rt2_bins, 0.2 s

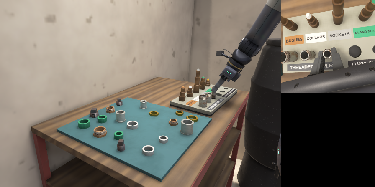R 443 -282 892, 50 6 -87, 12 -99 0, 19. Base. Camera 204 628 1168, 55 -77 -32, -81 -59 0

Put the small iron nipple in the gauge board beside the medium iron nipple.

0 128 128 121 128 128 128 255 128 128 128
